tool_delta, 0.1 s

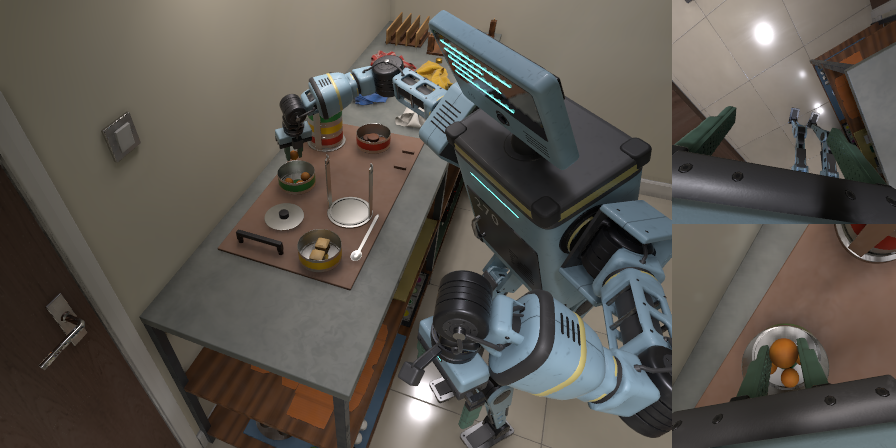R -181 969 1359, -10 97 22, 91 0 41, 31. L 142 719 376, 0 100 0, -40 0 92, 110. Base. Camera 1077, -3 69 72, 100 4 0

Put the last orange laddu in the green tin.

R479489508501500497499 L500500500 B500500500
